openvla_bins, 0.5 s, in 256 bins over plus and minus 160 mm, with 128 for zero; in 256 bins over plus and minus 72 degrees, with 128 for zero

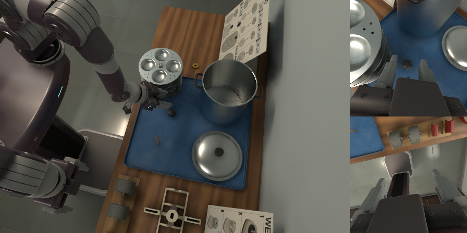R -263 186 606, 0 39 92, -24 89 -38, 94. L -38 -68 913, 64 8 76, 32 88 -36, 46. Base. Camera 971, 0 -39 -92

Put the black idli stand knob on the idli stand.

128 128 128 128 128 128 255 129 149 166 128 128 128 124 128 128 128
